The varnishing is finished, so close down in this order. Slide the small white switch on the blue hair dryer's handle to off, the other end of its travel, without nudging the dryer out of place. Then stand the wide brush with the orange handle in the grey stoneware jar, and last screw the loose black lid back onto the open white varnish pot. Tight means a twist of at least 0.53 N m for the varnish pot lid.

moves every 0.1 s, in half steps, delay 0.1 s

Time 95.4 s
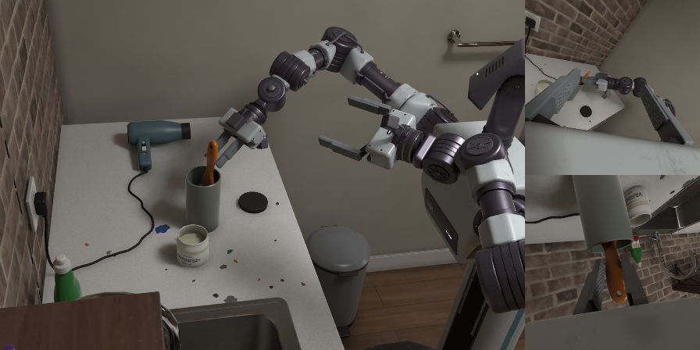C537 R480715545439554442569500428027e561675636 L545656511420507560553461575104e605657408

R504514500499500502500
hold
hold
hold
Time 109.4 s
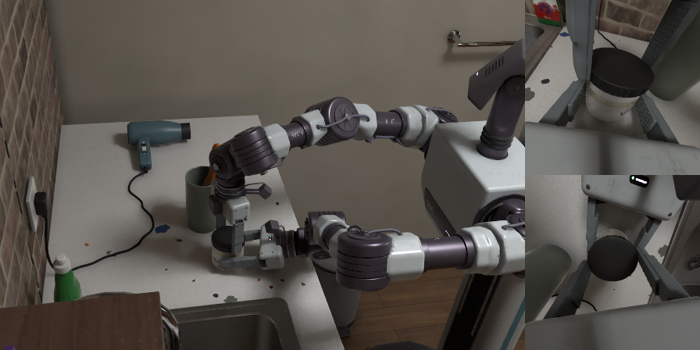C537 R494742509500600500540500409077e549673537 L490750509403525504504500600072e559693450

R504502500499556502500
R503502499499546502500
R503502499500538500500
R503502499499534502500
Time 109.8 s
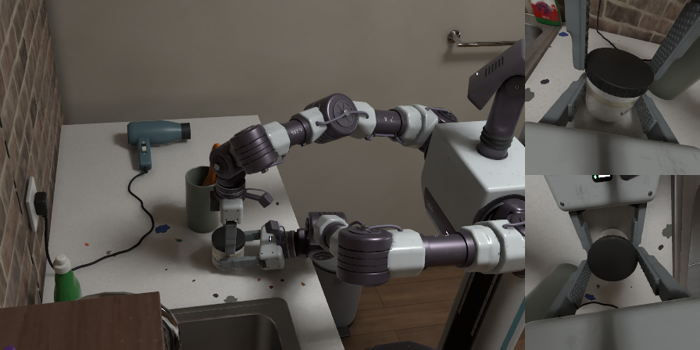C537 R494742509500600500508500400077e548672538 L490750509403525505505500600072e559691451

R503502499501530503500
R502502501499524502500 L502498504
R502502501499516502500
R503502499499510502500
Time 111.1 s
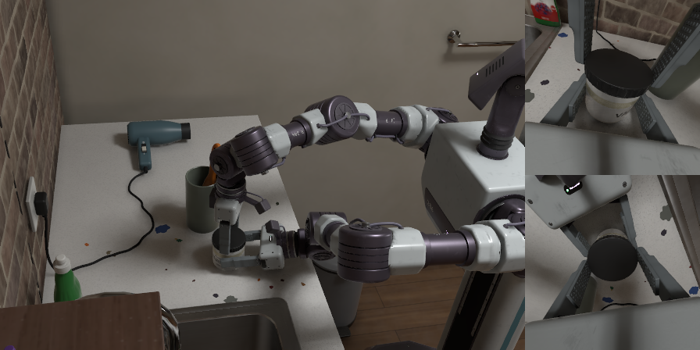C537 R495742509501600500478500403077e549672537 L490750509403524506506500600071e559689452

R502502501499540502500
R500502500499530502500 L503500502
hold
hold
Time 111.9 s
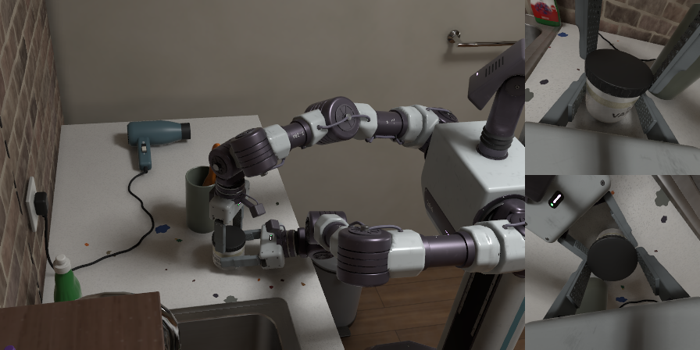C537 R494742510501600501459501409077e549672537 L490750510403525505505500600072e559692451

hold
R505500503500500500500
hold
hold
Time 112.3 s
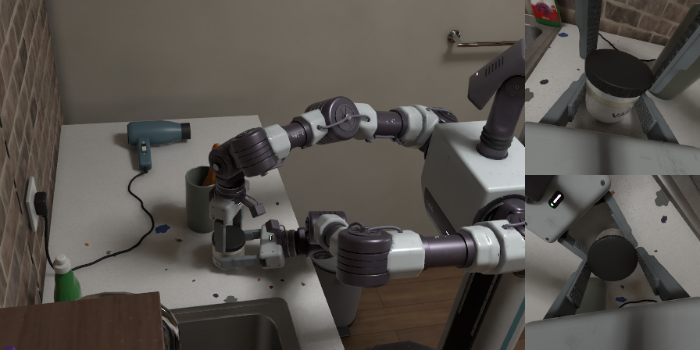C537 R494742510501600501459501409077e549672537 L490750510403524505505500600072e559692451

hold
R508500503500502500517
hold
hold
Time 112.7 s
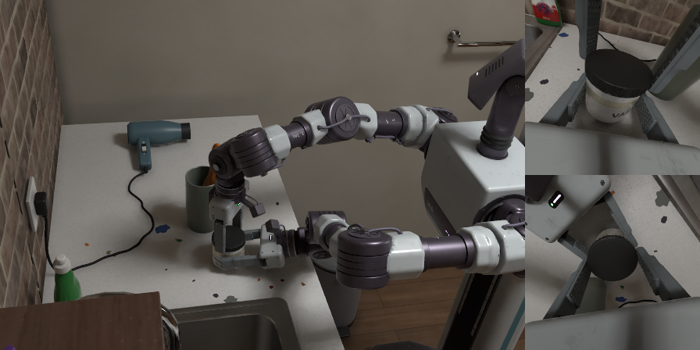C537 R494742510501600501459501409079e549672536 L490750510403524504504500600072e559693451

R505500503
hold
hold
hold
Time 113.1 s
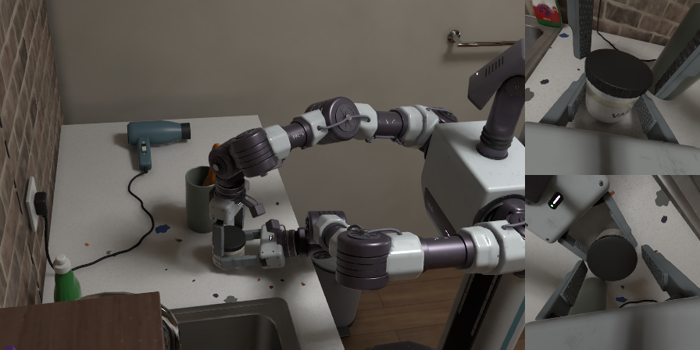C537 R494742510501600501459501409094e549672536 L490750510403524504504501600072e559693451

hold
R504482500499486502500
R504462498497476501500e511462509
R504436500492472505500e509434541
R508424503485476509500e502424578
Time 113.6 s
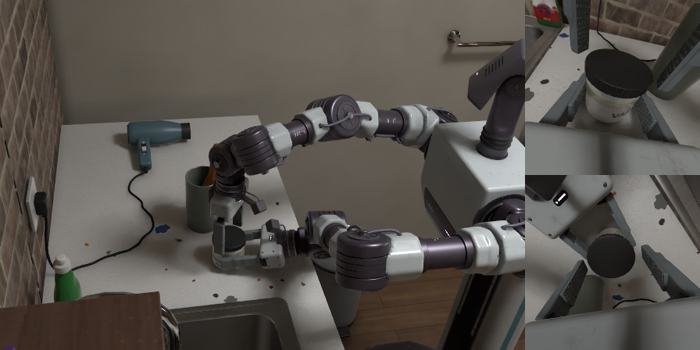C537 R494738509501600500466500406094e550669537 L490750510403524504504500600072e559693451

R510410506476478515500
R515406510473478516500 L500498500
R521402518472478518500 L490492501
R527408525474478519500 L476484501
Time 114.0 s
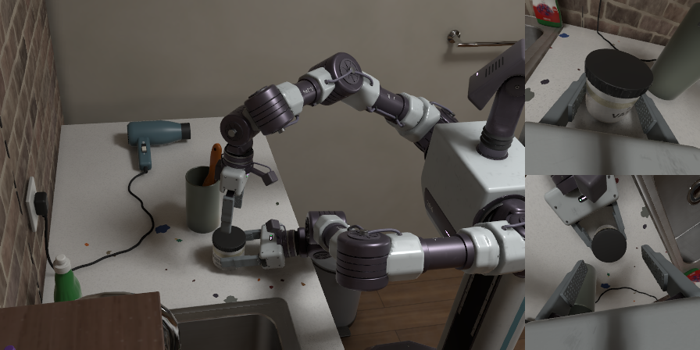C537 R496722510493599487482486403094e550654557 L490750510403524504504501600072e559693450

R533412531475478520500 L456480502
R537420535475478520500e522474626 L446482503
R537430535479482518500e523484612 L441490503
R536442533482484517500e522494595 L444496502
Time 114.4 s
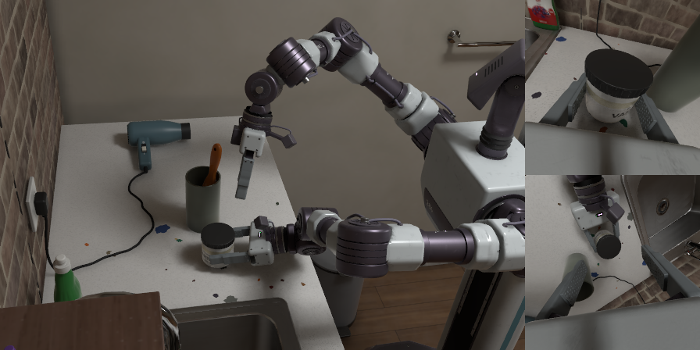C537 R501705515483594469500468405094e553646584 L482748510403525504504500600072e559688454

R530454524487488513500 L451500502
R522466517489490510500 L462506500
R513478509494494506500 L472508499
L482510498
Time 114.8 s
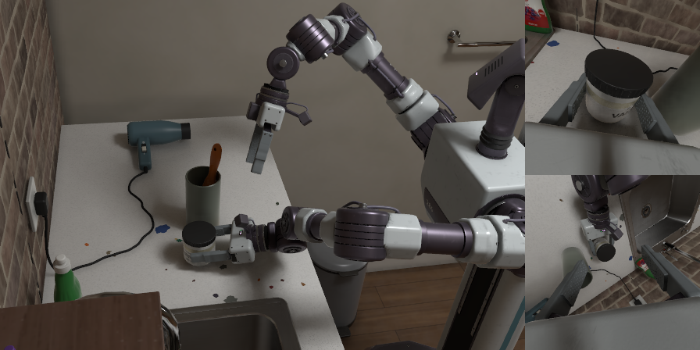C537 R506695521477588458512459409094e558645600 L472749511403525503504500600072e558686459

L491504499
L499500497
hold
hold
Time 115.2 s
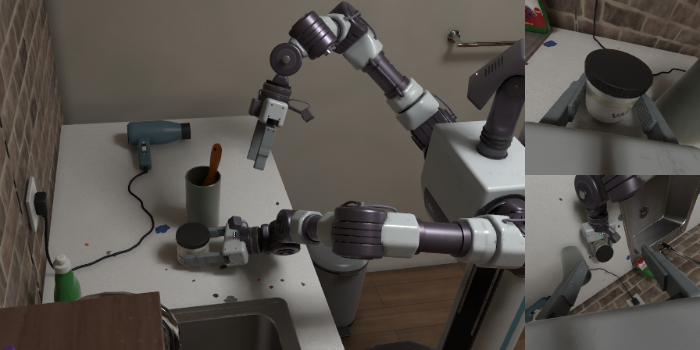C537 R507694521477587456513458410094e558645602 L469750511403524504504500600072e558687461

hold
L503498499500500500500
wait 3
L503498499500500500522
hold
hold
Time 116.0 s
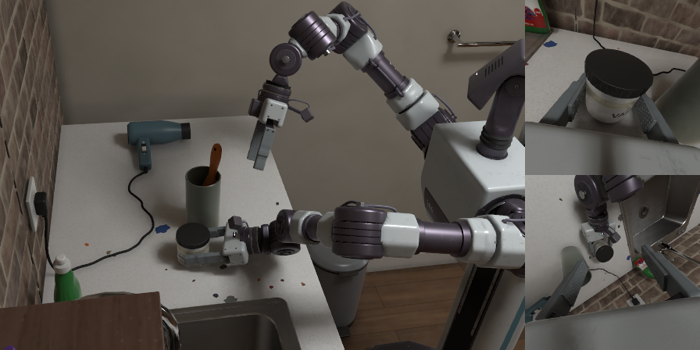C537 R507695521477587456513458410094e558645602 L469750511403524503504501600072e558687461

hold
hold
hold
hold
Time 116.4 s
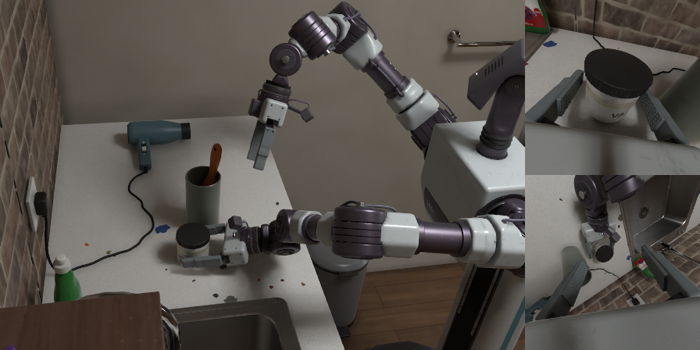C537 R507695521477587456513458410094e558645602 L469750511403524503504501600094e558687461

L517494496503500499500
L535492497
L558484495
L571478496
L579466496
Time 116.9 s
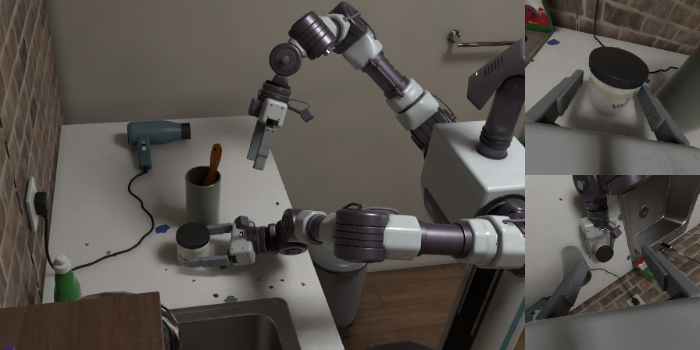C537 R507695521477587456513458410094e558645602 L474749510403525504504500600094e558686458

L580458497
L570450498e506570449
L558450499e504604467
L540456500e504622491
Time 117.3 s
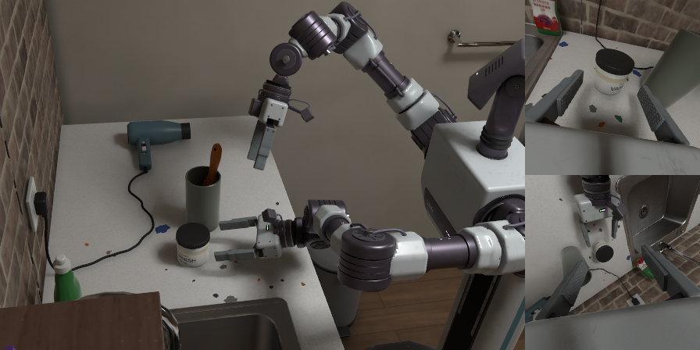C537 R507695521477587456513458410094e558645602 L489742510403525504504500600094e560693447

L530464505e507644507
L522472500e522652514
L516484494e521612511
Le512552503
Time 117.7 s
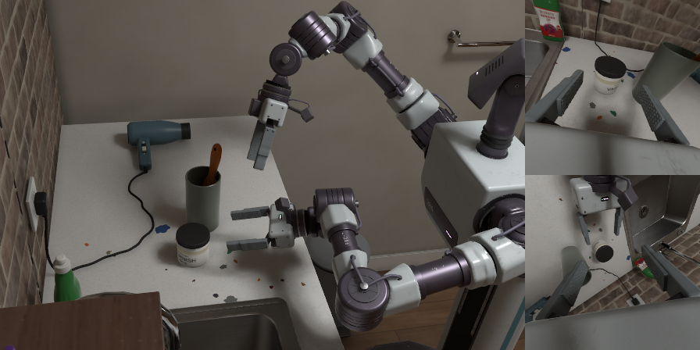C537 R507694521477587456513458410094e558645602 L495734511403525505505500600094e562720447

hold
hold
hold
hold
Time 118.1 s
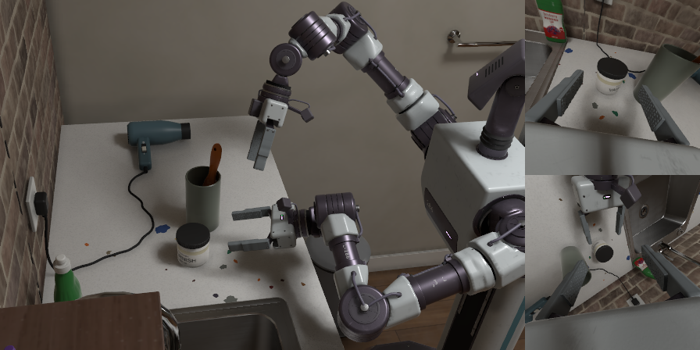C537 R507695521477587456513458410094e558645601 L495734509403525504504500600094e564727447

L506496499
hold
hold
hold
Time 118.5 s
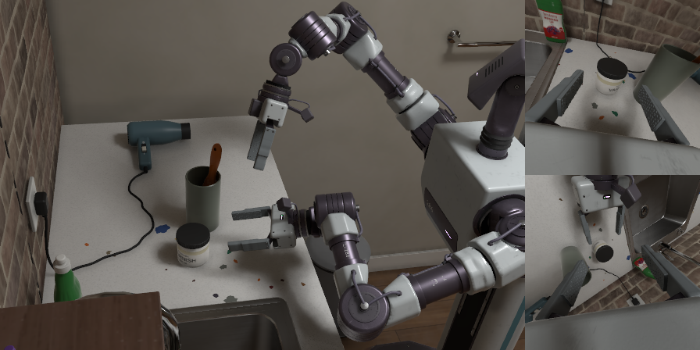C537 R507695521477587457513458410094e558645602 L495734509403524504504500600094e564726447

hold
hold
hold
hold
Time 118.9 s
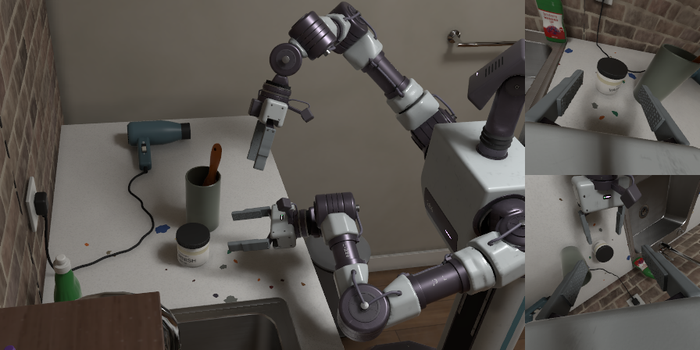C537 R507695521477587457513458410094e558645602 L495734509403524504504500600094e564726447

hold
hold
hold
hold
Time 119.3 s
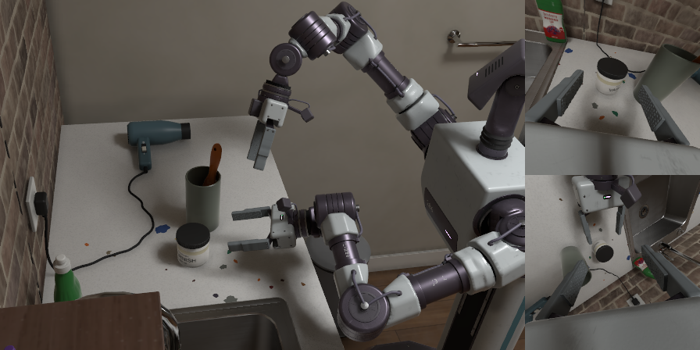C537 R507695521477587457513458410094e558645602 L495734509403524504504500600094e564726447

done
